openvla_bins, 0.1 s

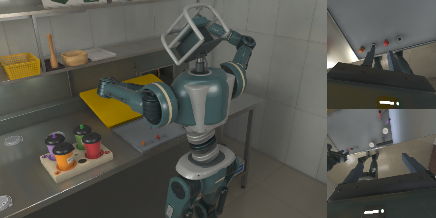R 192 -304 1718, 2 90 43, 79 -28 55, 110. L -50 97 1669, 1 90 43, 99 -8 14, 36. Base. Camera 902, -2 -90 -43

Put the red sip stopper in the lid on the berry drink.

128 128 128 128 128 128 255 132 129 130 128 128 128 83 128 128 128
